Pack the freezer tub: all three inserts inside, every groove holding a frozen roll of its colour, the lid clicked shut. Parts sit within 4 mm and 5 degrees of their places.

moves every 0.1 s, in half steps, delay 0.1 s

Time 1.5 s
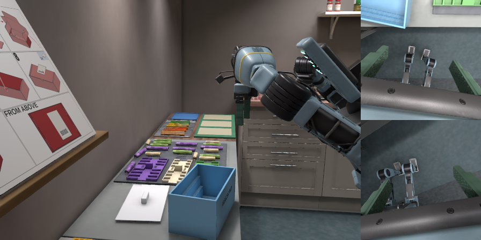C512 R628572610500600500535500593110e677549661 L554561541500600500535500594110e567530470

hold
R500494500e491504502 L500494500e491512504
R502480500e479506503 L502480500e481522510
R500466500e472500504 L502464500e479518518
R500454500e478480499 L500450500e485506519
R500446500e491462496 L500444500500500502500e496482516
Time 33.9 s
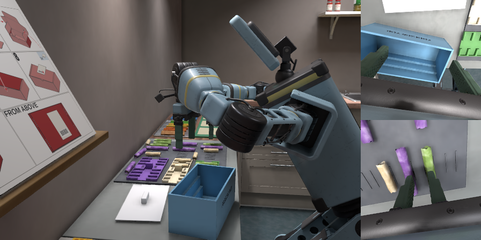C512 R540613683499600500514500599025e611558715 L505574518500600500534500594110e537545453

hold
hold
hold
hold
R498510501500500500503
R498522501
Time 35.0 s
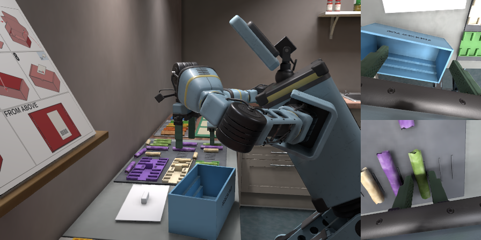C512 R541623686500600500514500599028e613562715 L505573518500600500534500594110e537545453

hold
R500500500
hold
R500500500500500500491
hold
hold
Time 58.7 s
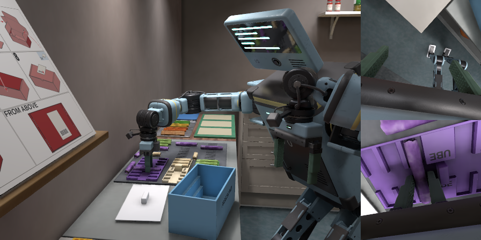C512 R468623591500600499514501599025e514563655 L569573448500600500463500593110e635545421

R509500498
hold
R502500500
hold
hold
R500484500
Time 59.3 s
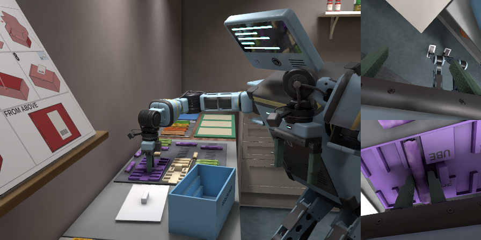C512 R470623591500600499514501599025e514563655 L569573448500600500463500593110e635545421

R500466500
R496452499500506502500
R491450502498516501500
R482466506496534501500e501482504
R473488512494554501500
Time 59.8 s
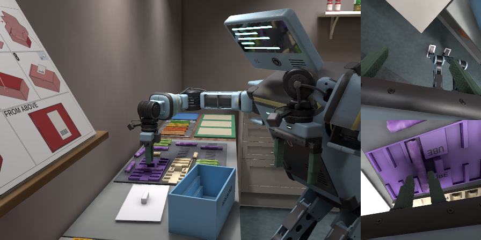C512 R468613591499600498523502597025e514560656 L569574448500600500463500593110e635545421

R466498515493568503500
R461500516492574506500
R461500516494578507500
R461500516494578507500e500496500
R459502515494578509500e499494498
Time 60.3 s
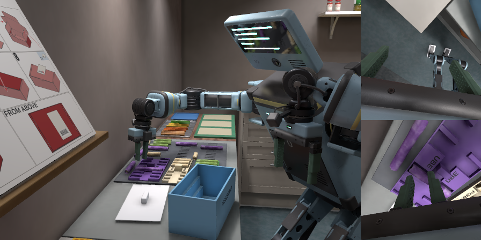C512 R459612596493600494578509562025e514560657 L569573448500600500463500593110e635546421

R459502519496578509500
R461502518498574510500
R465502517500568510500
R474500513501550506500
R484500508501532504500
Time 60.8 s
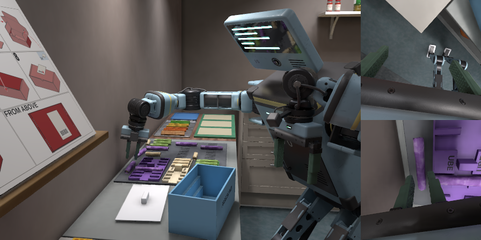C512 R449613600483598500598517499025e514560655 L569574448500600500463500593110e635545421

R493500504500516502500
hold
hold
hold
R502510500500500500500
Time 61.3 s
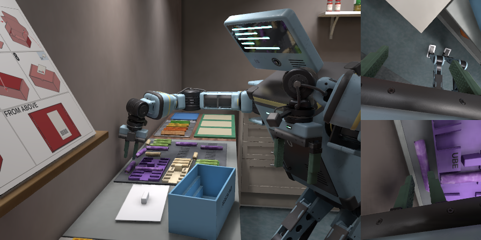C512 R447613601482598502598518489025e513560654 L569573448500600500463500593110e635545421

R504522501500502500500
R501538502e501508502
R500548502
R500542500
R500528498
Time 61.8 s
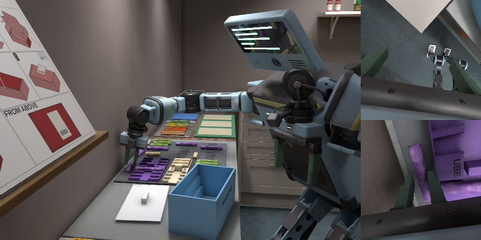C512 R447621601482598502598518488025e513562654 L569574448500600500463500593110e635546421

R502512500
hold
R500500500
hold
R500500500498500500495
R500500500
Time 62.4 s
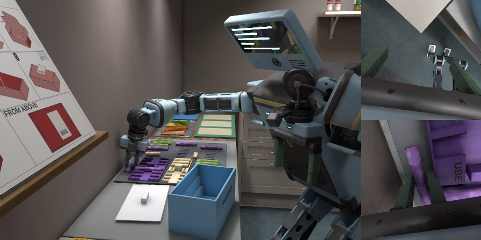C512 R448624601482598502598518488025e513564654 L569573448500600500463500593110e635546421

hold
hold
R500484500
R500466500
R503446495500492500500
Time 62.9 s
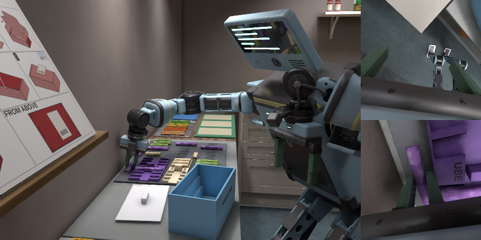C512 R448623601482598501598518488020e513563654 L569574448500600500463500593110e635546421

R507440487500478500500
R517458471500454500500
R527484455500432500500e501490502
R533498446500416500500e499494498
R536500441500408500500e497502493
